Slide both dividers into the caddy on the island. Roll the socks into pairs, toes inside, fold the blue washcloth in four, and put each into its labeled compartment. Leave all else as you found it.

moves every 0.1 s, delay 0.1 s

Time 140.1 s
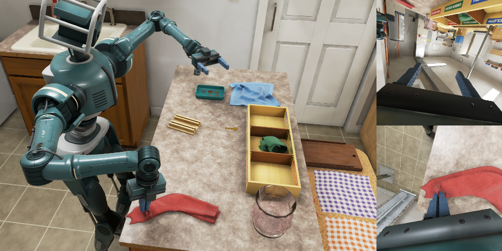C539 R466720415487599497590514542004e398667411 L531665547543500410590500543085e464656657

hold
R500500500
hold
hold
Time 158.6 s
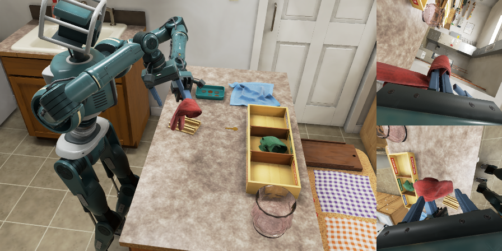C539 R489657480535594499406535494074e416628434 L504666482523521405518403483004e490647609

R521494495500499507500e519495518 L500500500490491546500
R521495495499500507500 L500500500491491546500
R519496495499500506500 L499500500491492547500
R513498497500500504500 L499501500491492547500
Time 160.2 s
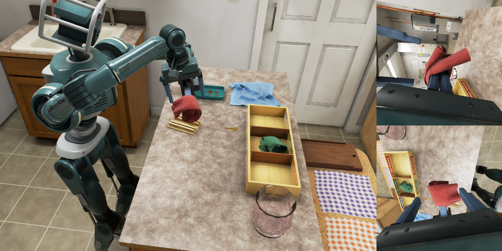C539 R501653477521598502402521492095e428626444 L503666482508525403508596525004e495674606

L501500500499499504500
hold
hold
hold
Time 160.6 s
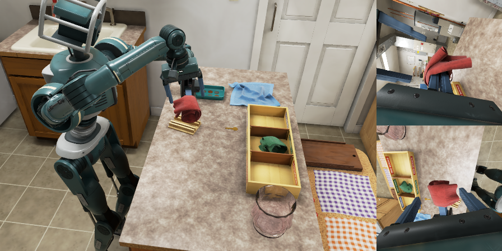C539 R501653477521598502402521492095e428626444 L503666482507524403497597524004e495675606

hold
hold
hold
R500505499 L500500500500498508500
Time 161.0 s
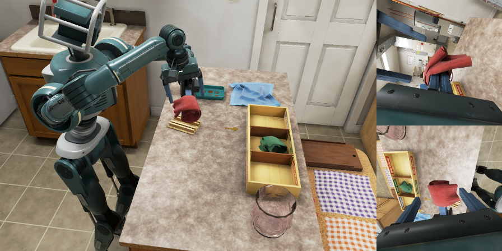C539 R501653477521598502402521492095e428626444 L503666482507524403497597524004e495675606

R500511499 L500500500499496517500e500501501
R501514498 L500500500497493529500
R501514499 L500500500496491536500
R501515499 L499500500497492532500e500503499
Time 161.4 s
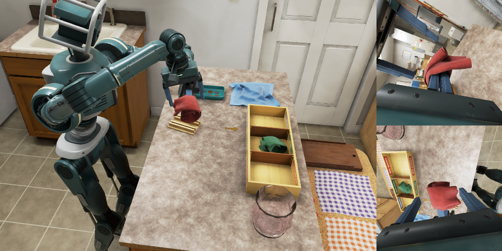C539 R501657477521598502402521492095e427628442 L503666482508524403473594521004e495676606

R502517499 L499500500498495522500
R503521499 L500499500499498512500
R505524500
R506524500
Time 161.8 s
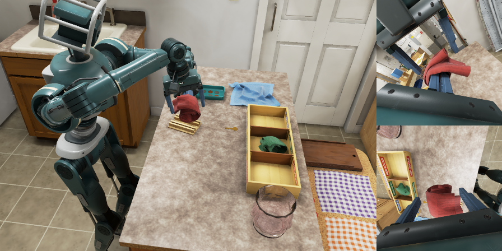C539 R502664476521598502402521492095e428631440 L502666482507524403441579515004e495677606

R505521501
R502512501
hold
hold
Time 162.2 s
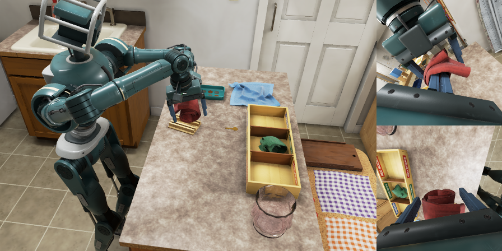C539 R504672476521598502402521492095e429634439 L503666482507524403440579515004e495677605

R500500500500500500460
R500500500500500500460
R500500500500500500460
R500500500500500500460
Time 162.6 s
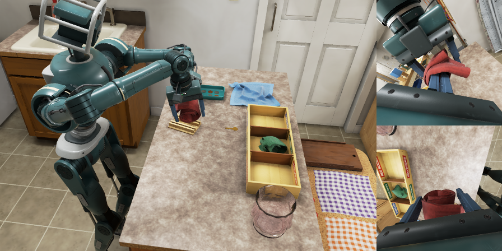C539 R504672476521598502402521492077e429634438 L503666482507524403440579515004e495677605

R500500500500500500460
R500500500500500500490
R500500500500500500490
R500500500500500500490 L501500500500499500500
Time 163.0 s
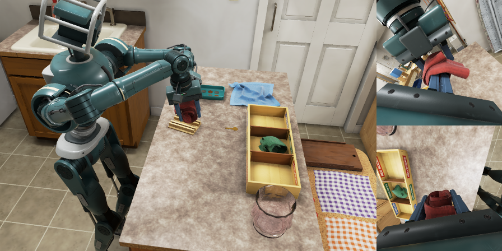C539 R504672476521598502402521492053e429634438 L502666482507524403440579516004e495677605

R500500500500500500490
R499500500499500500490 L501500500
R499500500499500500490
R499500501500500500490
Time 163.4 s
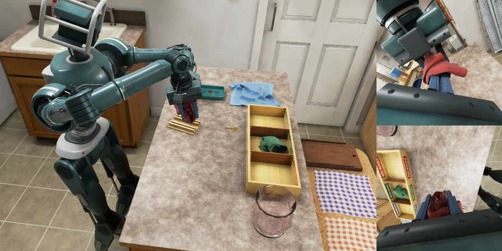C539 R504672476521598501403521493032e429634439 L502666482507524403440579516004e495677605

R499500501500499501490
R498501502500499501490
R498501502500499500490
R498500502500500500490
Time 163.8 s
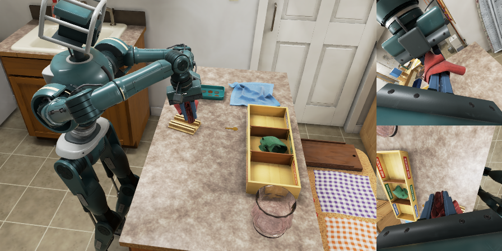C539 R504672476521598501402521493018e429634439 L502667482507524403440579516004e495677606

R499500502500500500491
R499500503500499501492
R499501503501499501492
R498501503501499500493
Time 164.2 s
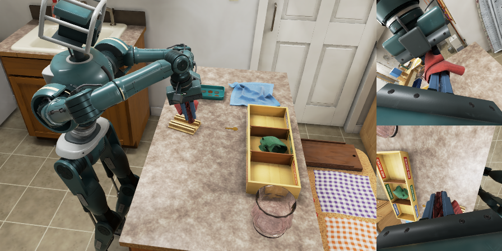C539 R504672476521598501402521493014e429634439 L502666482507524403440578515004e495677606

hold
hold
R499500503
hold
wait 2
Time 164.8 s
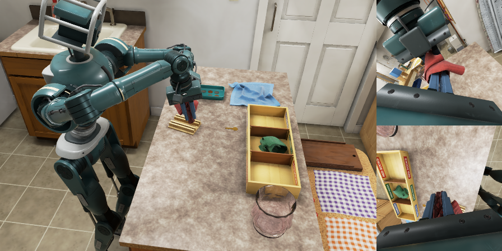C539 R504672476522598502403522493015e429634438 L502666482507524403440578516004e495677606

hold
L502500499500500499510
L502500499500500499509
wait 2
L502498503
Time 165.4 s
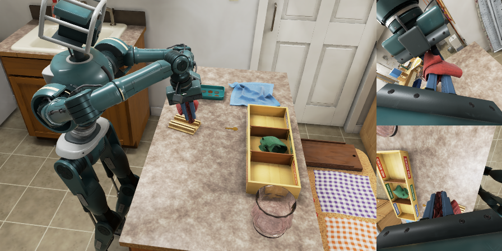C539 R504672476521598502403521493013e429634438 L502667482506525403441579516011e495677606

L502496510
L501494517
L498494521
L498494523
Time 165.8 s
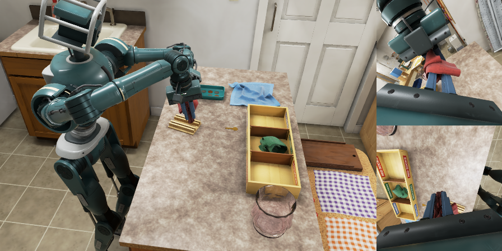C539 R504672476521598502403521492012e429634438 L502665486507524403441579516013e495677609

L498494524
R501500493499502500500 L498493529
R502501480499504498500 L497491537500500501500
R503502465499506496500 L497489543e485496539
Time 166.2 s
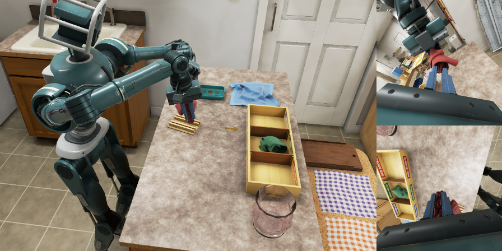C539 R504673475521598501402521493012e429634438 L501663497507524403441579516013e492677619

R503504453499509494500 L497488545e482496540
R504504447498510493500 L497489540500500500500e483501533
R505504444498511493500 L497493531e486503524
R505504444498511494500 L498495519
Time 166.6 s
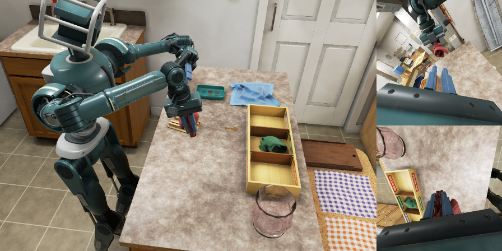C539 R505674457528596496404529504012e422638431 L500658515507524403440579515013e486677635

R504504444498511494500 L499497508
R505504444498511493500e485507488
R505504444498511493500e487505490
R504504444497511493500
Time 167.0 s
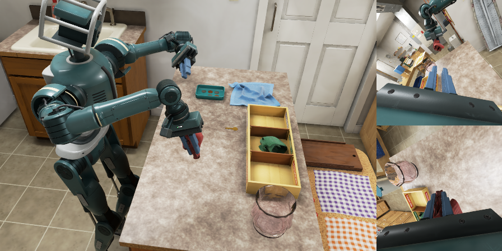C539 R507676433536593489409537518012e416642425 L500657520507524403440579515013e483677639

R504504444497511493500
R504504444498511493500
R504504444498511493500
R504504444498511493500
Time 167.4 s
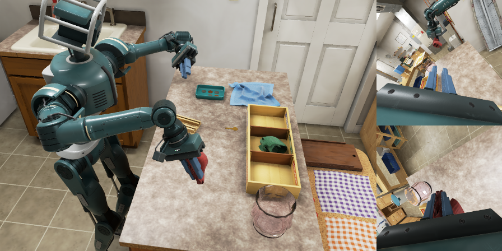C539 R509678409542588480417547531012e412645421 L500657520507524403440579515013e483677639

R504503445498510493500
R504503445498510493500
R504503445497511493500
R504503451497510494500
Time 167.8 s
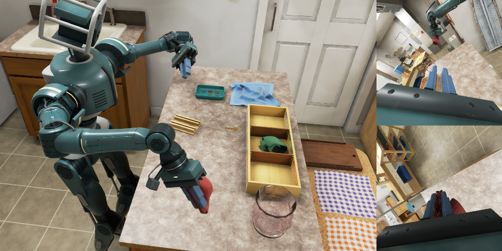C539 R510679385547583471428555542012e413650420 L500657520507524403440579515013e483677639

R504502461498508495500
R502500475499505496500
R501500490
R500499498
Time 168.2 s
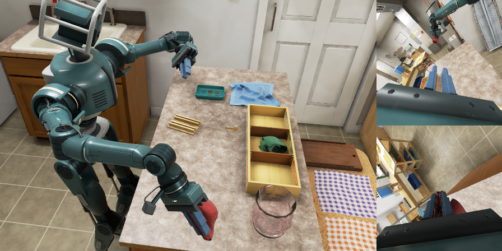C539 R511681368549579463437561548012e419653421 L500657520507524403440579515013e483677639

hold
hold
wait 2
R501500501
hold
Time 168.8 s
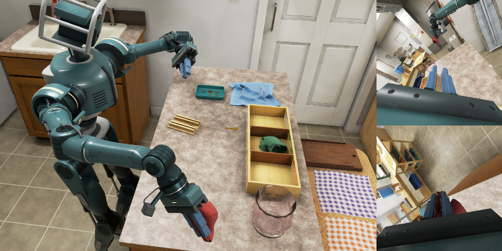C539 R511680367549579463437562548012e419653421 L500657520507524403440579515013e483677639

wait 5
B500500501
B500500509
B500499522
B500499537
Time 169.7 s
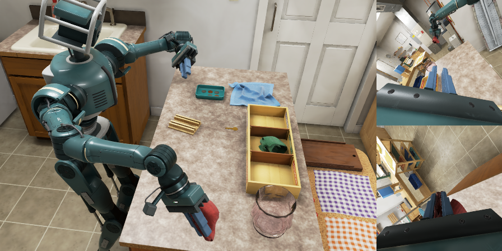C539 R513680368549579463437562547012e420653422 L500657521508525403440579515013e482677640

B500499550
B500499561
B500498568
B501498572
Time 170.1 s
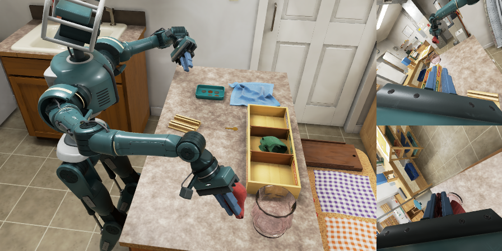C539 R536680387554579471431562538012e437653427 L502657536521524405439579506013e468677651

B501498573
B500498571
B500498565
B500499556
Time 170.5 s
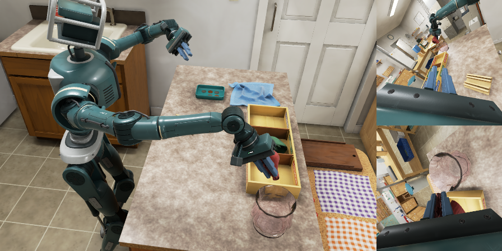C539 R567681421559579483424561523012e462653439 L501657560541524412439579493013e443677665

B500499545
R501500499500500500500 B500499532
B500499517
hold
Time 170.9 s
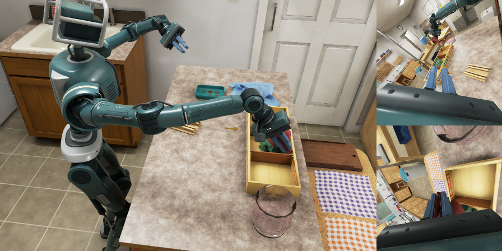C539 R582680446561579490422562512012e476653450 L498657574552524418440579485013e426677671

hold
hold
hold
hold
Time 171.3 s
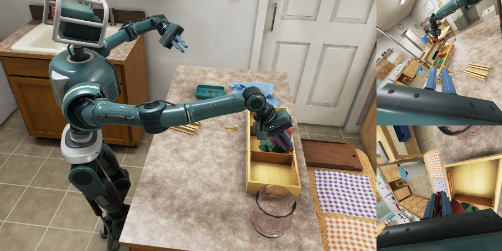C539 R583680448561579492422562511012e477653451 L498657576554524419440579484013e425677671

hold
hold
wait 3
R500509500
R501520501
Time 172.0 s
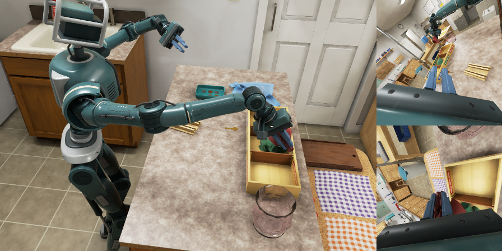C539 R583680448561579492422561511012e477653451 L498657576554524419440579484013e425677671

R501531501
R501535501
R501531502
R501523501
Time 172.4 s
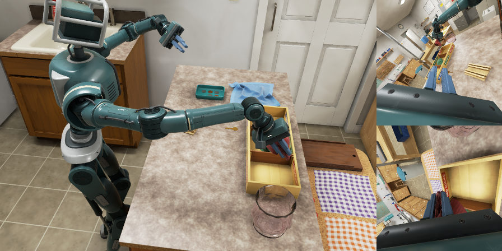C539 R584692449561579491422562511012e476657448 L498657576554524419440579484013e425677671

R500512501
hold
hold
hold
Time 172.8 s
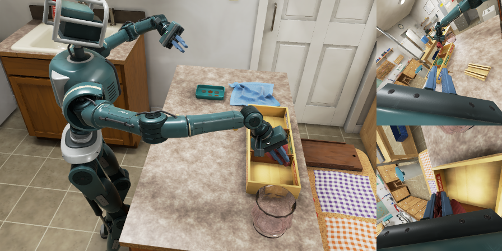C539 R584698449561579491422562511012e476659447 L498657576554524419440579484013e425677671

hold
hold
R500500499
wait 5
R504508497
R508518495
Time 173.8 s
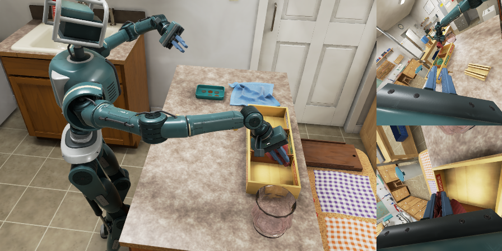C539 R584698449561579492422562511012e476659447 L498657576554524419440579484013e425677671

R509526495
R508529497
R506529498
R504526500
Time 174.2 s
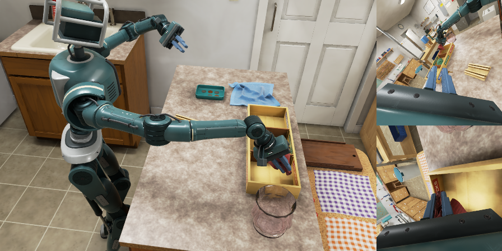C539 R587708447561579492422561511012e479665450 L498657576554524419440579484013e425677671

R500521500
R496516500
R493512500
R493510501500499500540
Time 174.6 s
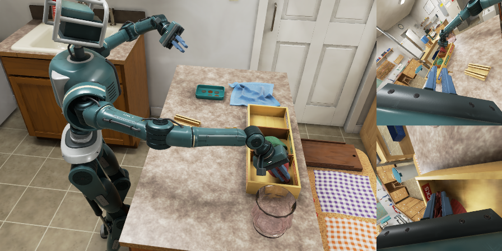C539 R588717447561579491422562511012e479669449 L498657576554524419440579484013e425677671

R494504501500499500540
R495497501500500500540
R496493500500500500540
R496492500500500500540
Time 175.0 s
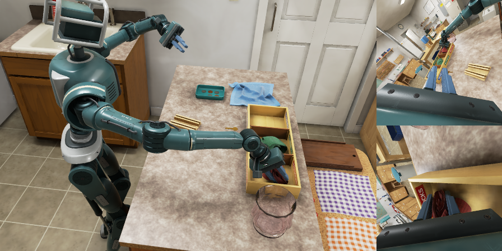C539 R585719447561579492422562511034e477668446 L498657576554524419440579484013e425677671

R495493501
R495493501
R496493501
R495493501
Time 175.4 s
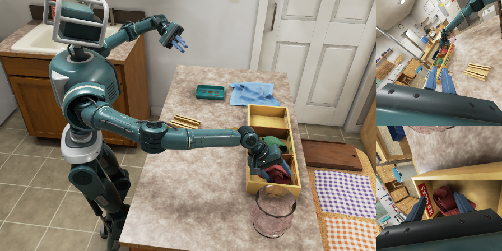C539 R583716448561579492422562511070e475667444 L498657576554524419440579484013e425677671

R493493501
R491491501
R490490501
R490489501
